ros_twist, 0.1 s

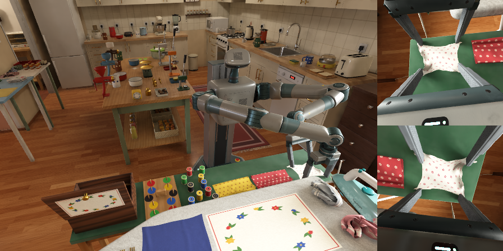R 688 177 813, 0 0 -100, 8 100 0, 121. L 581 184 817, 48 1 -88, 1 -100 0, 116. Base. Camera 1226 -654 1633, -81 23 -54, 29 96 -3

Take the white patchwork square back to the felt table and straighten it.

right_twist: {linear: {x: 0.000, y: 0.000, z: 0.000}, angular: {x: 0.00, y: 0.00, z: 0.00}}
right_gripper: {position: 0.121}
left_twist: {linear: {x: -0.015, y: 0.001, z: 0.000}, angular: {x: 0.00, y: 0.00, z: 0.00}}
left_gripper: {position: 0.116}
cmd_vel: {linear: {x: 0.000, y: 0.000}, angular: {z: 0.00}}
